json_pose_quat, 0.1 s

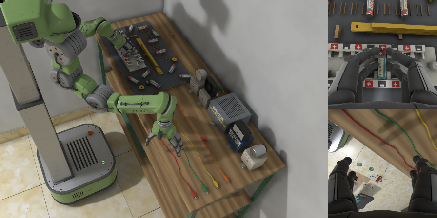R 331 -540 92, 1 -11 -99, 63 -77 9, 126, tips 18 -74 147, 18 74 147, -18 74 147, -18 -74 147. L 470 137 46, 60 0 -80, -1 -100 0, 11, tips 18 14 147, 18 -13 146, -18 -14 147, -18 15 147. Base. Camera -49 -1109 1206, 33 52 -78, 88 -47 6
{"right": {"position": [0.331, -0.540, 0.092], "rotation": [0.054, 0.940, 0.336, -0.017], "gripper": 0.126, "thumb": [0.018, -0.074, 0.147], "index": [0.018, 0.074, 0.147], "middle": [-0.018, 0.074, 0.147], "ring": [-0.018, -0.074, 0.147]}, "left": {"position": [0.470, 0.137, 0.046], "rotation": [0.000, 0.948, -0.007, 0.317], "gripper": 0.011, "thumb": [0.018, 0.014, 0.147], "index": [0.018, -0.013, 0.146], "middle": [-0.018, -0.014, 0.147], "ring": [-0.018, 0.015, 0.147]}, "base": [0.000, 0.000, 0.000]}

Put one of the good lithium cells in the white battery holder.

{"left": {"position": [0.470, 0.138, 0.046], "gripper": 0.018, "thumb": [0.018, 0.019, 0.147], "index": [0.018, -0.019, 0.146], "middle": [-0.018, -0.008, 0.143], "ring": [-0.018, 0.007, 0.143]}}
